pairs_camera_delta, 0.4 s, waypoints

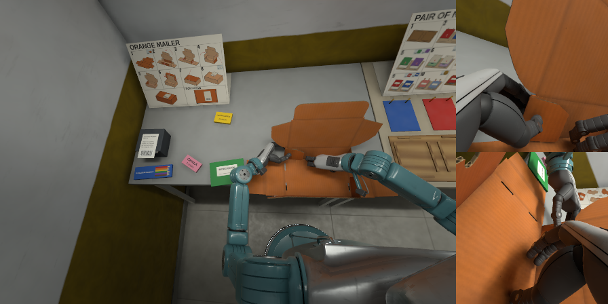R 361 53 805, 20 13 97, -94 -24 22, 51, tips 14 13 124, 21 80 125, 4 79 125. L 244 9 817, 97 13 21, -5 93 -37, 3, tips 17 -45 118, 21 -61 122, 4 -65 122. Base. Camera 1648, -15 -38 -91

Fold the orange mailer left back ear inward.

R: position x=+5 y=+6 z=+12 rotation rx=-0.5 ry=-0.7 rz=+0.6 grip=-1 thumb thumb_x=+9 thumb_y=+3 thumb_z=+0 index index_x=+0 index_y=+1 index_z=+0 middle middle_x=+0 middle_y=+0 middle_z=+0 | L: position x=+11 y=+1 z=+5 rotation rx=+5.1 ry=-0.2 rz=-0.6 grip=-3 thumb thumb_x=+0 thumb_y=-16 thumb_z=-6 index index_x=+0 index_y=+22 index_z=-7 middle middle_x=+0 middle_y=+12 middle_z=-2 | base forward=+0 left=+0 turn_left=+0.0
